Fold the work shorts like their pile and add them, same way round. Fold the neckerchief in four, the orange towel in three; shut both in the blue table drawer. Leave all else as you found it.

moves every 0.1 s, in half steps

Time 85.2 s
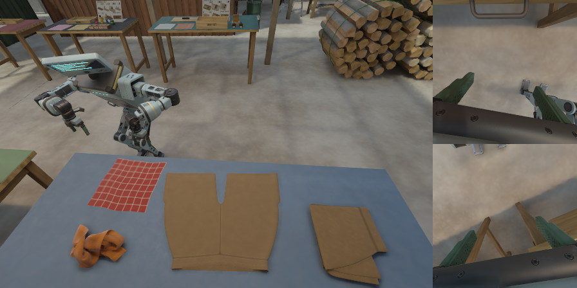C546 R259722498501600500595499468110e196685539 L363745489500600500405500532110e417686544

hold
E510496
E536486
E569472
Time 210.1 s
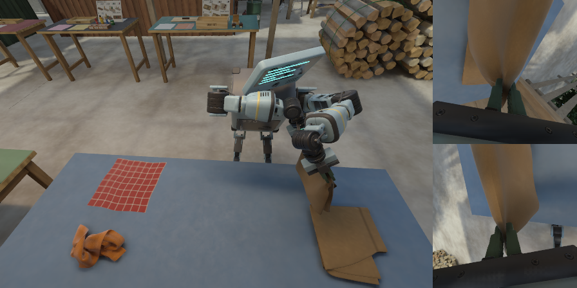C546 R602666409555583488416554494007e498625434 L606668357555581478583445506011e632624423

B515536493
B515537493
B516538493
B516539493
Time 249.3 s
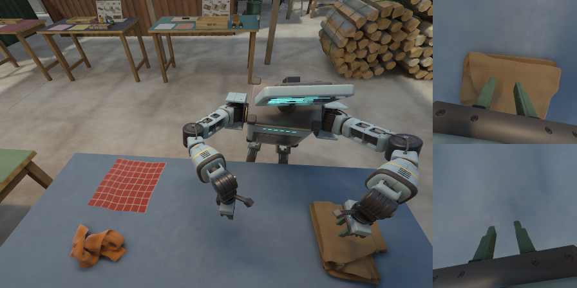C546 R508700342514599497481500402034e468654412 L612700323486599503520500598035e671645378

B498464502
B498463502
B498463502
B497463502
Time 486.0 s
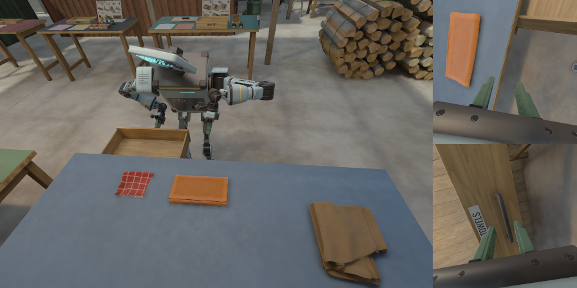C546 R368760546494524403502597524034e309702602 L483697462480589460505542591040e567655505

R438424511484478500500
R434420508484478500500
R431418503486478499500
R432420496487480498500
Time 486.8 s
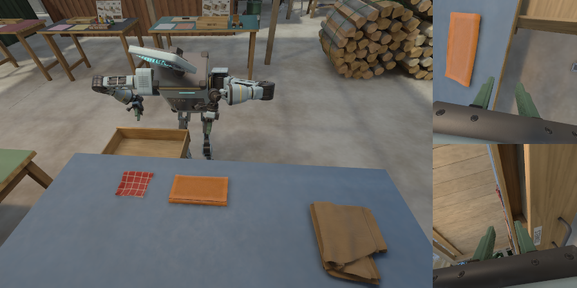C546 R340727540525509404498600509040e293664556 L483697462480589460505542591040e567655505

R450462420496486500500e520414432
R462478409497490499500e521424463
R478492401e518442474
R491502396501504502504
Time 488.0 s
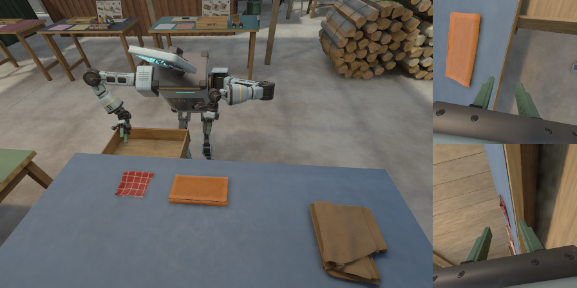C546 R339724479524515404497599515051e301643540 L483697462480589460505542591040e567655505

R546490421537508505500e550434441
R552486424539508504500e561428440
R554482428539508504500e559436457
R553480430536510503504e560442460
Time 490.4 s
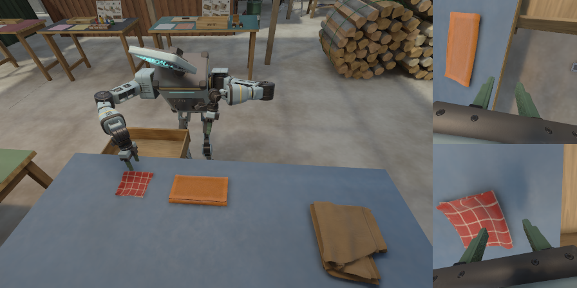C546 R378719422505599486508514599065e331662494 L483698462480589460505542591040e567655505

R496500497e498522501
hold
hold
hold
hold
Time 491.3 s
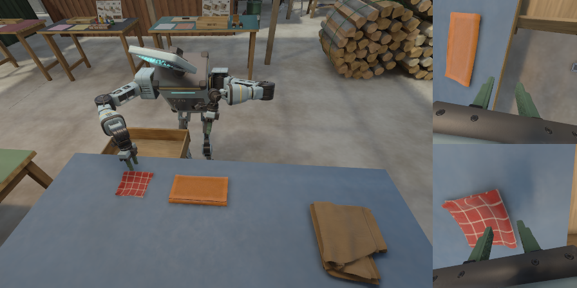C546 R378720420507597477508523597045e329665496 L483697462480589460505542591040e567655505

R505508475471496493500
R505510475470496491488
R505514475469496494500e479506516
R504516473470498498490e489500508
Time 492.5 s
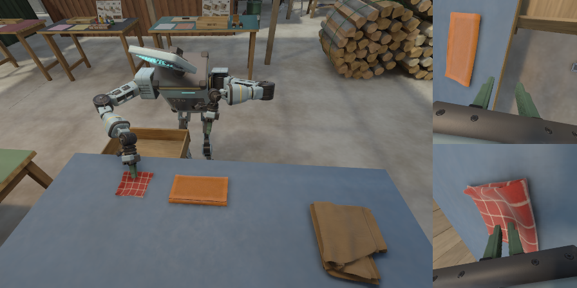C546 R379728407512575435507565576012e323668500 L483697462480589460505542591040e567655505

R500500500
hold
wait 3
R500502500
hold
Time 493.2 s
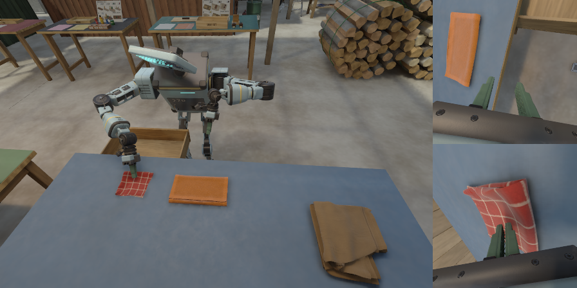C546 R379728407512575435507565576004e323668500 L483697462480589460505542591040e567655505

R500504500
R500504500
R500504500
hold
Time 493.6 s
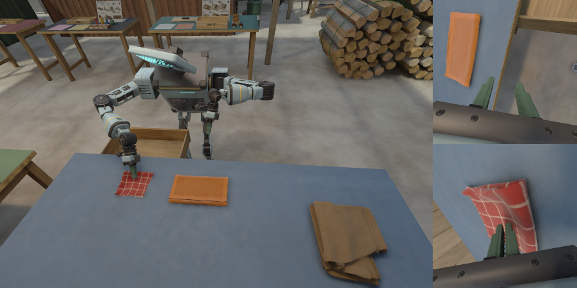C546 R379728407512575435507565576004e323668500 L483697462480589460505542591040e567655505

R500504500
R501504502
R501504506
R500502513
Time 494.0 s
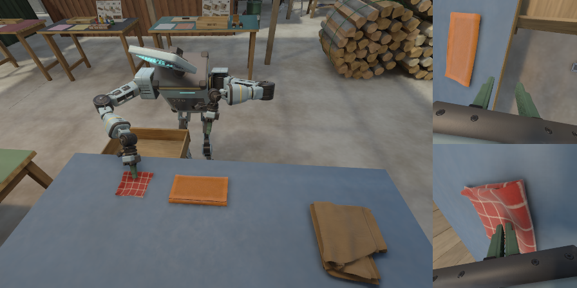C546 R380729408512575435507565576004e323668500 L483697462480589460505542591040e567655505

R503502521
R503502530
R503502539
R504502546
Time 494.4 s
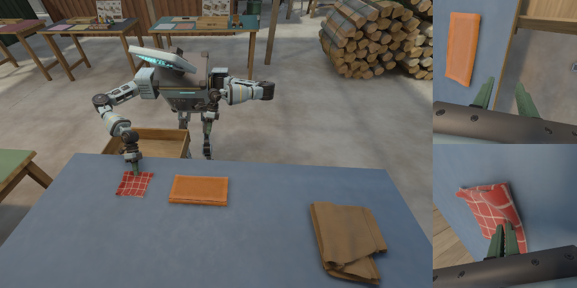C546 R380730414512575435507565576004e320668503 L483697462480589460505542591040e567655505

R505502547
R506504549
R504504550
R504502550
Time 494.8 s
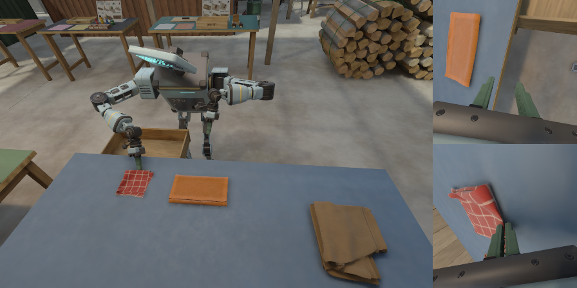C546 R381730424512575435507565576004e316668507 L483697462480589460505542591040e567655505

R504502550
R506502549
R506502549
R505502547
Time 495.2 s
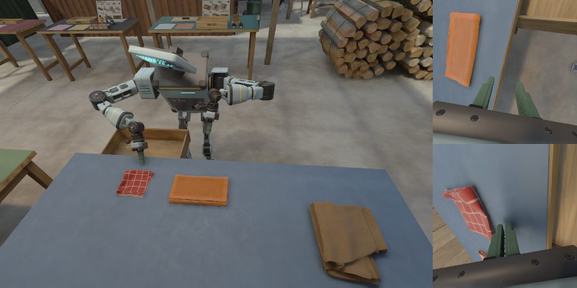C546 R382731436512575435506565576004e312668511 L483697462480589460505542591040e567655505

R505504547
R503504544
R504504537
R504502528
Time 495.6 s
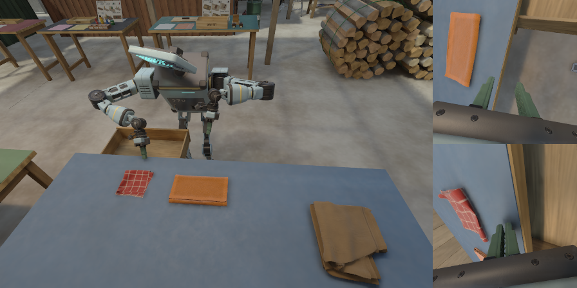C546 R383731445512575435506565576004e310668514 L483697462480589460505542591040e567655505

R503504521
R500504513
R500504509
hold
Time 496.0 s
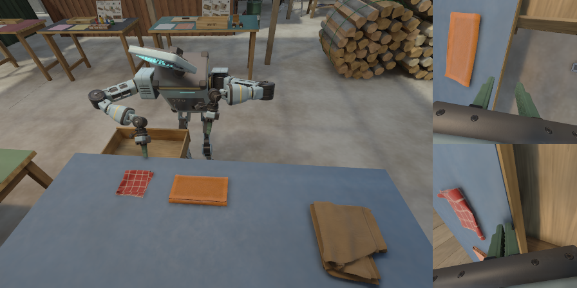C546 R383731448512575435506565576003e309668515 L483697462480589460505542591040e567655505

hold
hold
R496490502506500499506
R491476500512500498520e501456502
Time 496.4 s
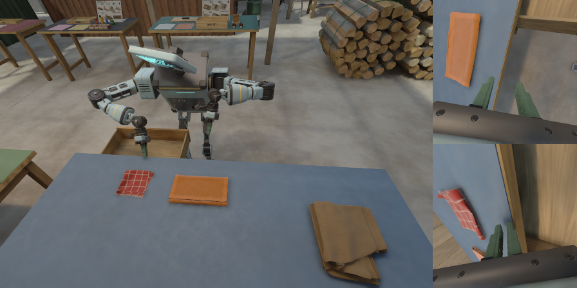C546 R383730449512577437507563577016e309668515 L483697462480589460505542591040e567655505

R480460497520500498500e496446509
R471452497524500498512
R459454500526502497500
R448462501526502497511
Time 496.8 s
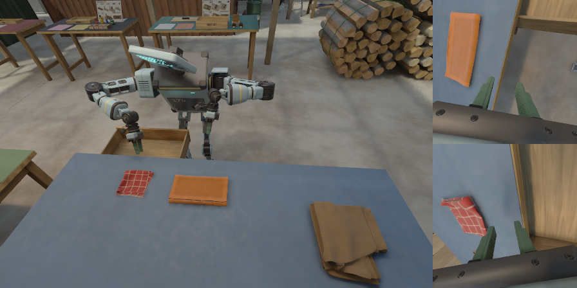C546 R375720448513586451508548587042e307657519 L483697462480589460505542591040e567655505

R443470504525500496500
R443478504523500497504
R451488502518500499500
R462496502512500501500
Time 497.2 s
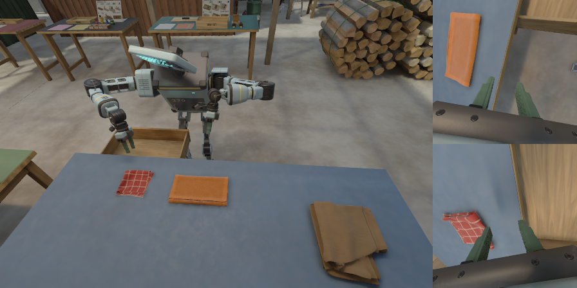C546 R364716449514592464508535593050e304654525 L483697462480589460505542591040e567655505

R480500502506500499500
R494500501
hold
R500500500
hold
B501503500
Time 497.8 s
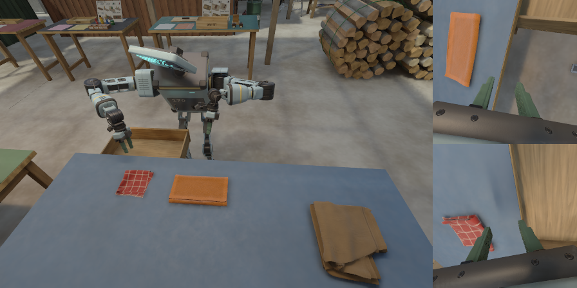C546 R362716449515593466509533594050e303655526 L483697462480589460505542591040e567655505

B501508500
B502514499
B503520499
B505525499
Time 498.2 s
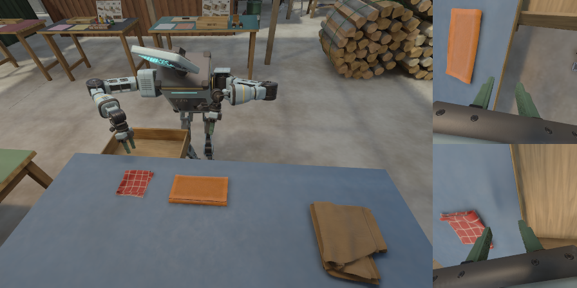C546 R367716448515593466509533594050e309655525 L488697461480589460505542591040e572655503

B505529498
B506532498
B506534498
B506535498
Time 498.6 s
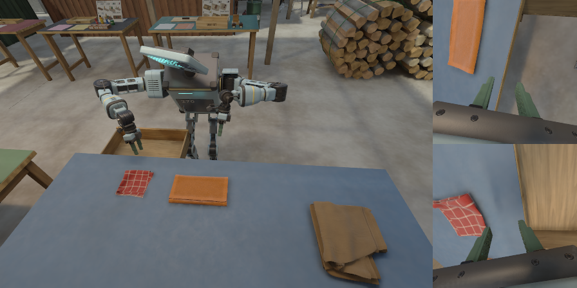C546 R378716445515593466509533594050e322655522 L499697458480589460506542591040e585655499

B506535498
B506535498
B506533498
B505530499
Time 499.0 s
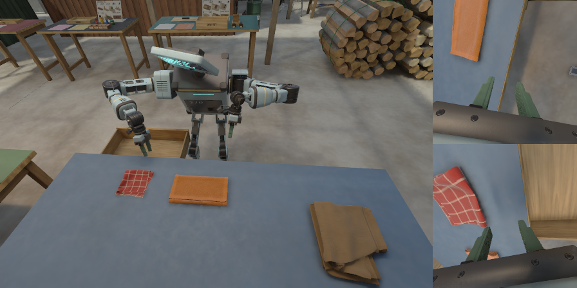C546 R393716442514593466510533594050e337655519 L513697453480589460506542591040e600655494

B504526499
B504522499
B503517499
B502512499
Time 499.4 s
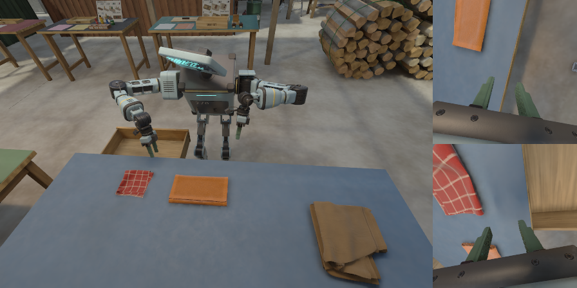C546 R404716439514593466510533594050e346655517 L525697450479589460507542591040e609655492

B501506499
hold
hold
R490502490504500500500
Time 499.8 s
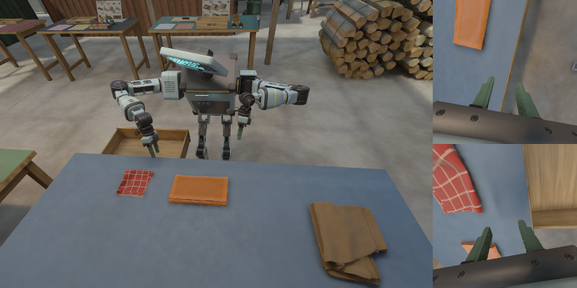C546 R405716439514593466510533594050e348655517 L525697450479589460507542591040e610655491

R478502478509500500505
R465502467514500501500
R455504457519498501507
R451508454522498502500
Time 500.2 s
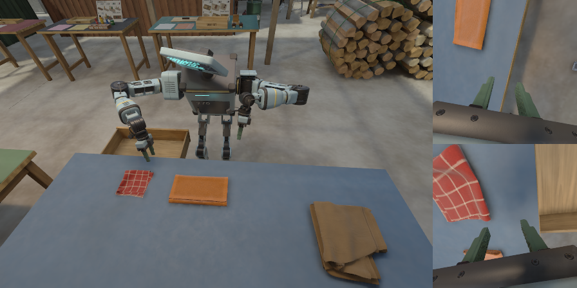C546 R398717432514596475510523597058e351654512 L526697450479589460507542591040e610655491

R449510455522498502503
R448512456522500502500
R449516458522500502500
R453530462519500501500
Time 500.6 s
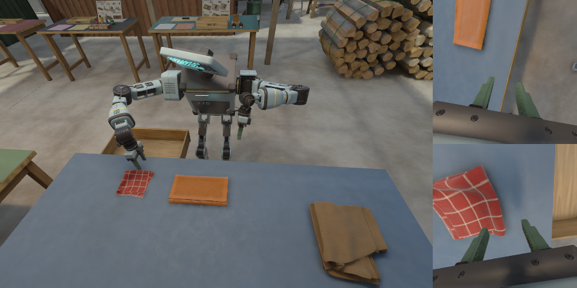C546 R388719424514599490509509599061e358655501 L526697450479589460507542591040e610655491

R459540468513500499500
R467538478509500500500
R478530485505500502500
R489516493
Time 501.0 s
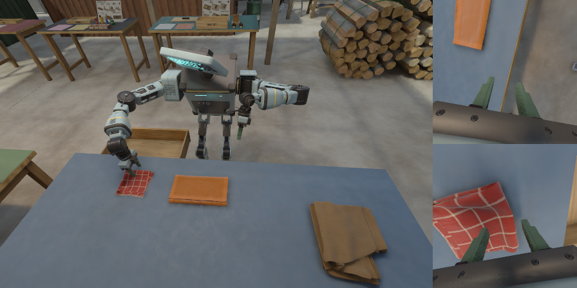C546 R380727417514599500508498600061e365660493 L526697450479589460507542591040e610655491

hold
R500500500500502500500
hold
R500502500500500500500
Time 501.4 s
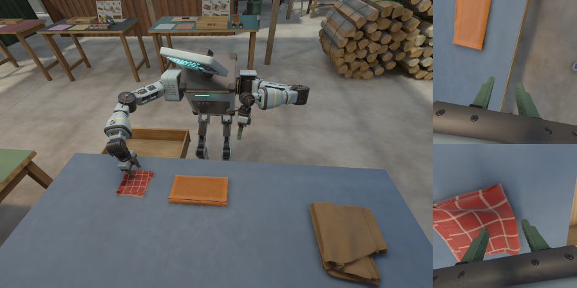C546 R380728417514599500509498600061e365661493 L526697450479589460507542591040e610655491

R500504500
R500506500
R498508501
R500510500
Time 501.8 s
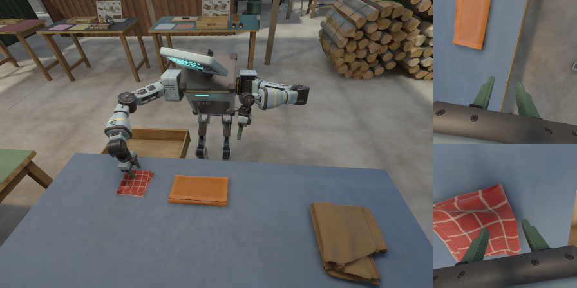C546 R380729417514599500509498600061e365661493 L526697450479589460507542591040e610655491

R500508500
R500506500
R500506500
R500506500
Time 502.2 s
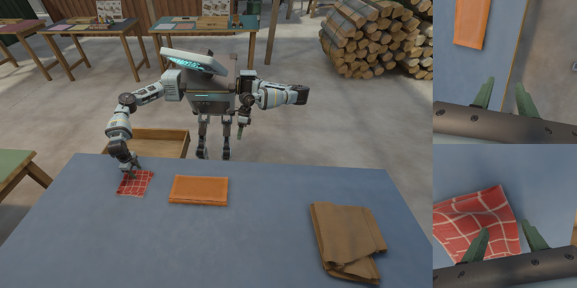C546 R380731417514599500509498600061e365662492 L526697450479589460507542591040e610655491

R500504500
R500504500
R500504500
R500504500
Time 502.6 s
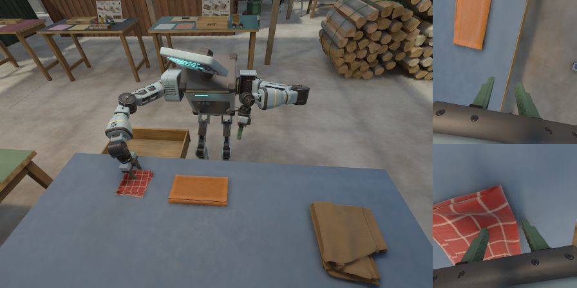C546 R380732417514599500509498600061e365662492 L526697450479589460507542591040e610655491

R500506500
R500506500
R500504500
R500500500
hold
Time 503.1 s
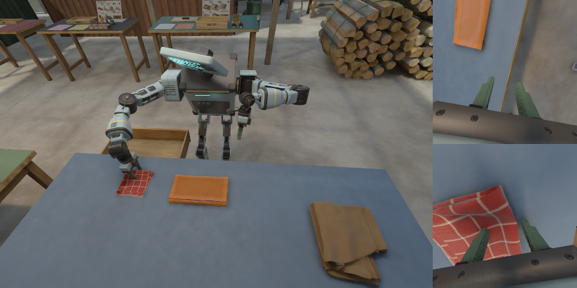C546 R380732417514599500509499600061e365663492 L526697450479589460507542591040e610655491

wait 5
R500502500
R501502497
R501502493
R500502491
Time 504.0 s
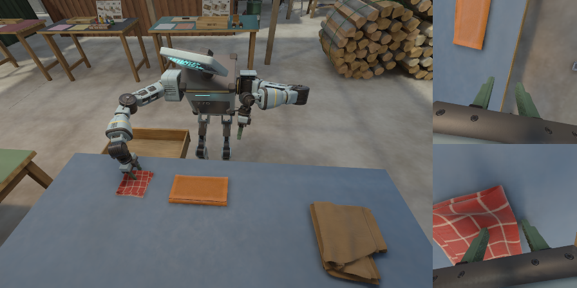C546 R380732416514599500509499600061e366663492 L526697450479589460507542591040e610655491

R500502491
R500502491
R500502491
R498502492
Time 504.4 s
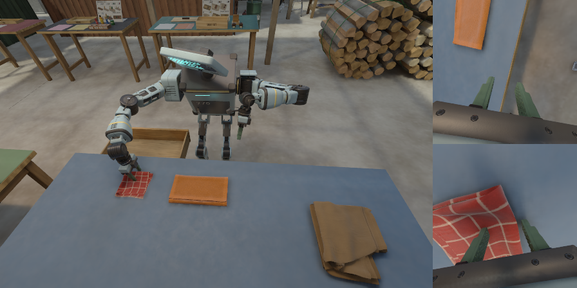C546 R380732414514599500509499600061e368663490 L526697450479589460507542591040e610655491

R498502492
hold
hold
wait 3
R500502504
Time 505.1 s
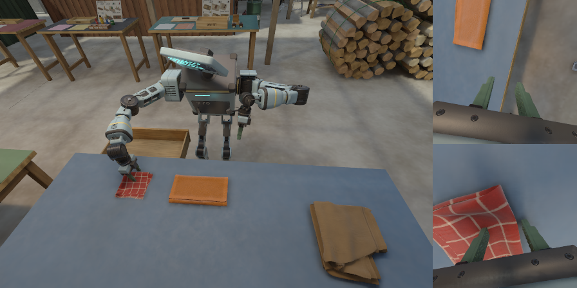C546 R379732413514599500509499600061e369664489 L526697450479589460507542591040e610655491

R500502509
R503502517
R502502529
R503504537
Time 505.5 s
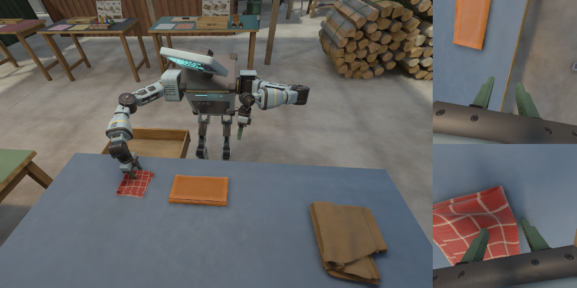C546 R380732418514599500509499600061e365662492 L526697450479589460507542591040e610655491

R504502544
R504502548
R505504550
R506502552
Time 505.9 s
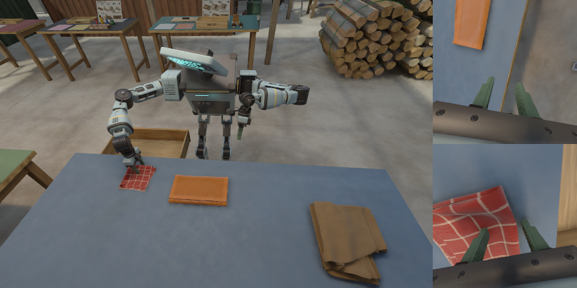C546 R381732428514599500509499600061e358660500 L526697450479589460507542591040e610655491

R505502550
R507502549
R507504549
R505502550
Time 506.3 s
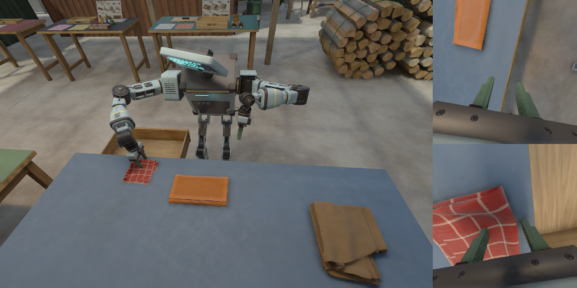C546 R382732437514599500509499600061e352659509 L526697450479589460507542591040e610655491

R505502550
R505502550
R505502550
R505502545502500499500
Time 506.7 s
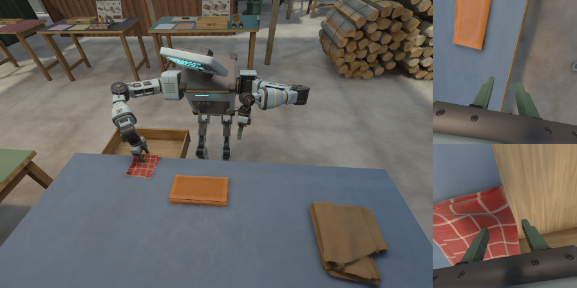C546 R383732448514599500509499600061e347658517 L526697450479589460507542591040e610655491

R506504538
R503502530
R502502524
R501504513
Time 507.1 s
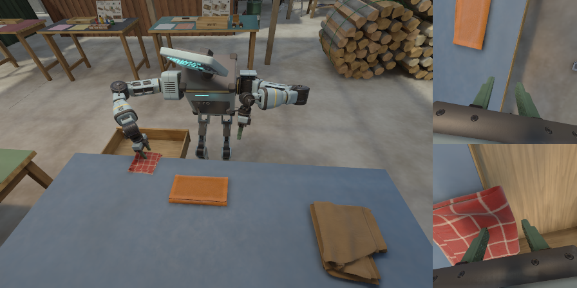C546 R384733454514599500509499600061e344659523 L526697450479589460507542591040e610655491

hold
hold
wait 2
R499500503496500500503
R500496504487500501505
